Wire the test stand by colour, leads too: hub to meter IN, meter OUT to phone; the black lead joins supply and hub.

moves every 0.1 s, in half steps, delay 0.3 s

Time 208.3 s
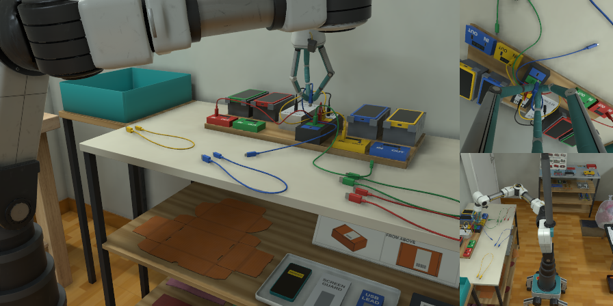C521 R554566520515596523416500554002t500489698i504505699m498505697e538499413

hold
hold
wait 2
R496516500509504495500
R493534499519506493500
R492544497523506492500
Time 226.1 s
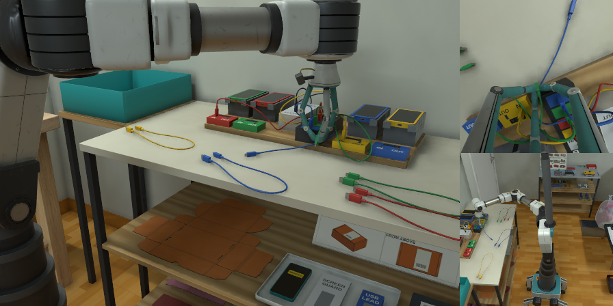C521 R559591510500600500496500600002t500494697i508507699m495498698e537512420

R488382499504502498500t500526488e499450494
R481372507505502497500
R451390532509502495500
R418424559512504494500
R391462582515504490500e485484540
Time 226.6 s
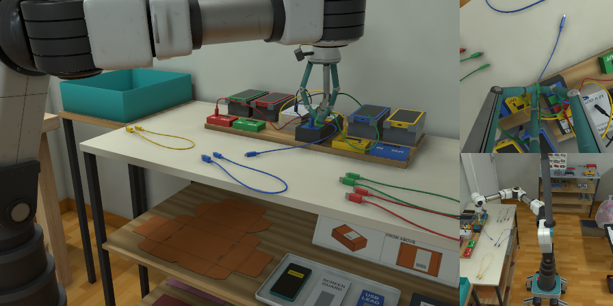C521 R557573509501600501497499600002t500495696i503510698m494497698e537505417

R383490591517504489500
R379510593519504490500t500523490i473475481m535486480
R381524592519504490500t500516494i480479487m528490486
R383534591518504491500e474522563
R385540587518504491500e471522565
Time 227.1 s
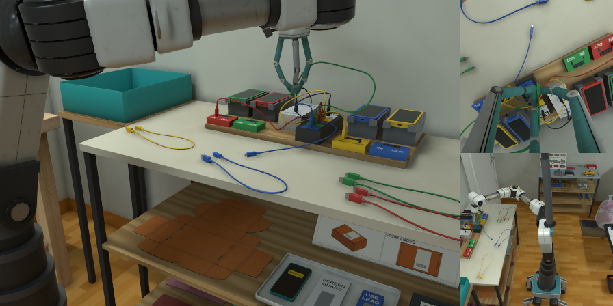C521 R539561525508599511499489599002t500495696i501510698m494497698e535499423

R393542581519504493500t500517493e468520564
R405540572517504493500
R427538554513502495500
R448534539509502495500
R472524519505500497500
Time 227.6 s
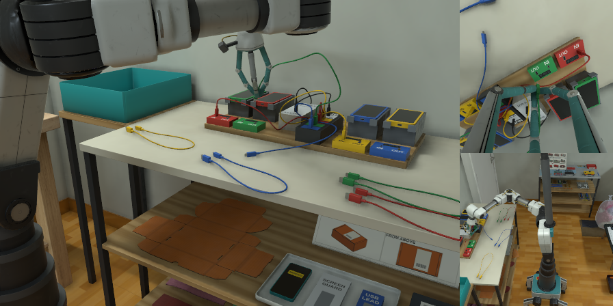C521 R516569545516596524501476597002t500494696i501510698m494498698e529502438

hold
R496500500503500501500
hold
hold
hold
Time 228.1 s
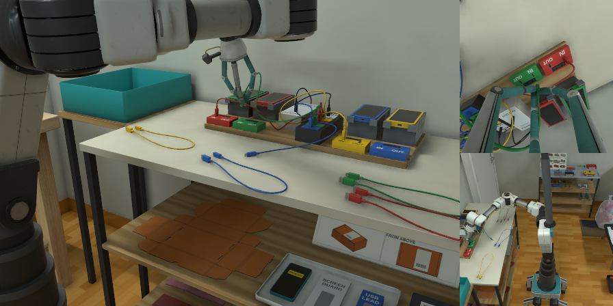C521 R508575553518594529501471596002t500495696i501510698m494498698e525506445

hold
hold
hold
R499498498
hold
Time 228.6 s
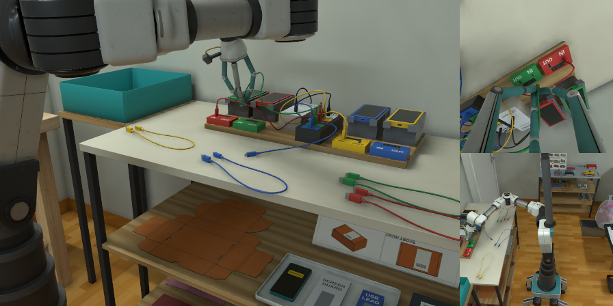C521 R508575553518594529502470595002t500495696i501510698m494497698e525507445

hold
hold
hold
hold
hold
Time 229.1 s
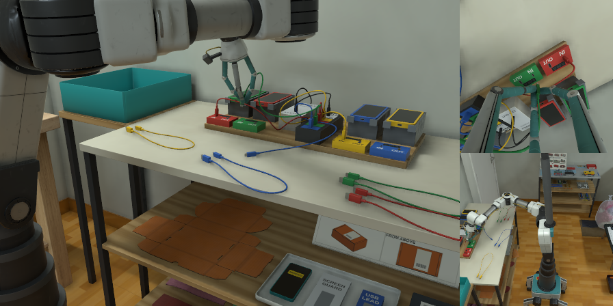C521 R508575553518594529502470595002t500495696i501510698m494497698e525507445

hold
hold
hold
hold
hold
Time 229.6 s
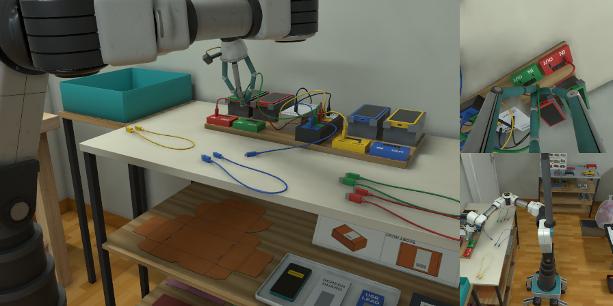C521 R508575553518594529502470595003t500495696i501510698m494497698e525507445

hold
hold
hold
hold
hold
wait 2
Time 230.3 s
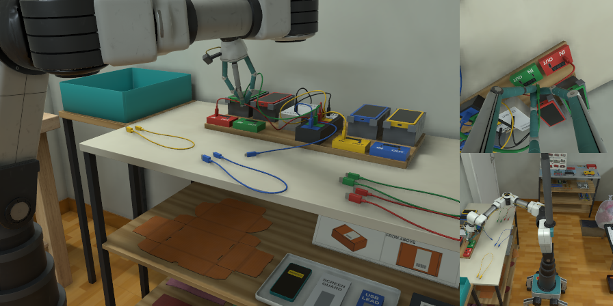C521 R508575553518594529502470595003t500495696i501510698m493496698e525507445

hold
hold
hold
R496504497501486497500
R498508496502472495500
R500512496501462493500
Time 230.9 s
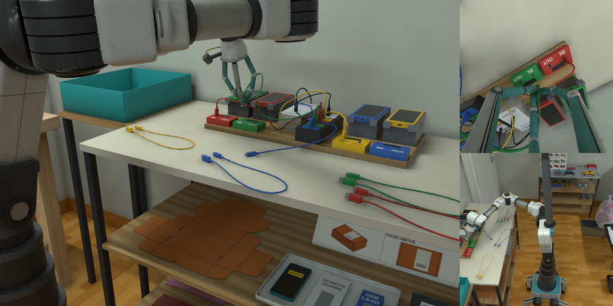C521 R508575553518594529502470595003t500495696i501511698m493496698e525507445

R501512497503458492500
R498514496502456490500
R500514496503456489500e515506476
R500514496503458489500
R501512497504458491500
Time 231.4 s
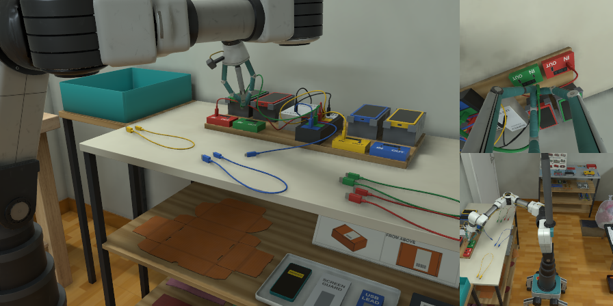C521 R508577553515593533482470594003t500495696i501511698m493496698e527508442

R500512496504458491500
R500514496505458488500
R500514496505460488500
R498516496505464488500
R499516498504472491500
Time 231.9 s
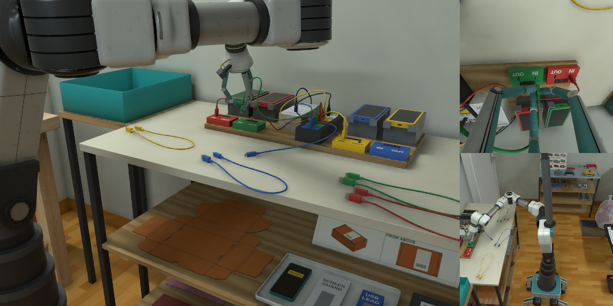C521 R508580552510591540450470582003t500495696i501511698m493496698e530510436

R499520498503482494500
R499516498503490496500
R497508499
hold
hold
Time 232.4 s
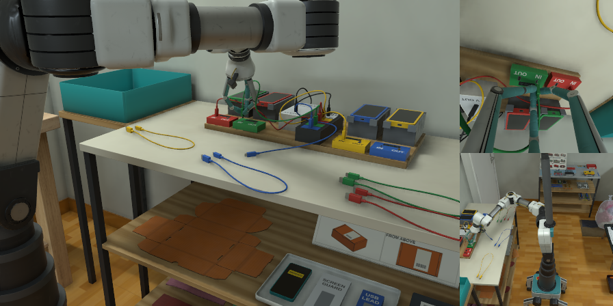C521 R508584552507589545430472566003t500495696i501511698m493496698e532512433

hold
hold
hold
R496498497501498497500
R496498497504496495500
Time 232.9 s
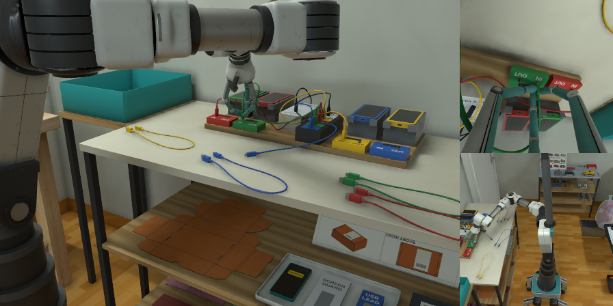C521 R508585552506589545428472564003t500495696i501511698m493496698e532513432

R496502497
R497504499
R497506499
R497504499
R497504499
Rt500520492i476476484m533489483
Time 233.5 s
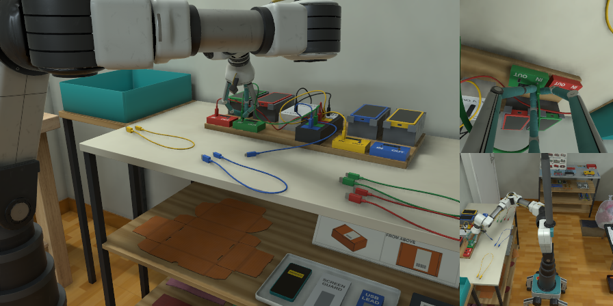C521 R508586552507588547427473562003t500495696i501511698m493496698e533514431

Rt500523490i473474481m536487480
Rt500525488i470472478m540485477
hold
Ri472471479
Rt500524490i477472482m540488478
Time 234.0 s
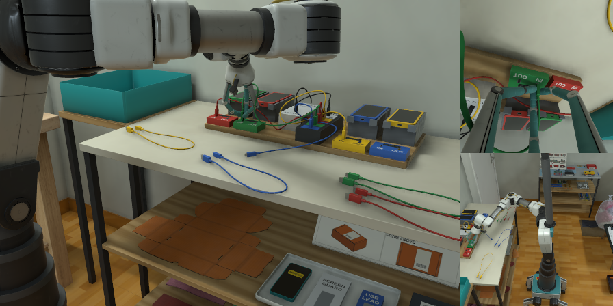C521 R508587552507588547427473562003t500496696i499511697m493496698e533514431

Ri485474486
R491492505m540491478e500494500
R490484507t500525489e499490503
R489482508
R495486503t500516493i499482496m529498486
